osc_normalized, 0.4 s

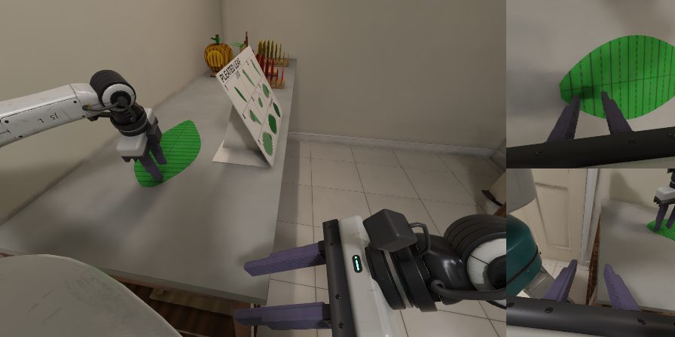R 251 133 93, -35 74 -57, 90 43 0, 53. L 393 558 26, 24 19 -95, 76 57 31, 42. Base. Head 36 38. Camera 140 50 414, 64 46 -61, 58 -81 0

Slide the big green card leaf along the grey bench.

[0.000, 0.000, 0.000, 0.000, 0.000, 0.000, 0.17, 0.296, 0.278, 0.048, 0.034, -0.052, -0.034, 0.34, 0.000, 0.000, 0.000, 0.000, 0.000]
